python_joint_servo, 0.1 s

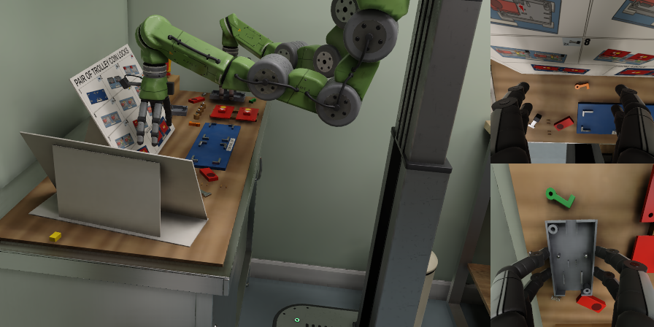R joints 40 18 51 36 131 133 0, 486 -540 37, 0 0 -100, -1 100 0, 62, tips 18 -39 147, 18 39 146, -18 39 146, -18 -39 146. L joints -10 16 73 20 125 141 -135, 591 107 115, 0 0 -100, 0 -100 0, 126, tips 18 74 147, 18 -74 147, -18 -74 147, -18 74 147. Torso joints 742. Base. Camera 236 1383 621, 8 -91 -41, -99 -11 6
right.servo_j([0.701, 0.321, 0.896, 0.622, 2.286, 2.322, 0.005])
right.gripper.move(0.062)
right.move_thumb(0.018, -0.039, 0.147)
right.move_index(0.018, 0.039, 0.146)
right.move_middle(-0.018, 0.039, 0.146)
right.move_ring(-0.018, -0.039, 0.146)
left.servo_j([-0.174, 0.286, 1.272, 0.350, 2.190, 2.456, -2.348])
left.gripper.move(0.126)
left.move_thumb(0.018, 0.074, 0.147)
left.move_index(0.018, -0.074, 0.147)
left.move_middle(-0.018, -0.074, 0.147)
left.move_ring(-0.018, 0.074, 0.147)
torso.move(0.742)
base.move(0.000, 0.000, 0.000)

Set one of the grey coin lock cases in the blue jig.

right.servo_j([0.657, 0.257, 1.006, 0.622, 2.235, 2.400, -0.087])
right.gripper.move(0.047)
right.move_thumb(0.018, -0.020, 0.143)
right.move_index(0.018, 0.011, 0.140)
right.move_middle(-0.018, 0.011, 0.140)
right.move_ring(-0.018, -0.011, 0.140)
left.servo_j([-0.173, 0.285, 1.273, 0.350, 2.190, 2.456, -2.348])
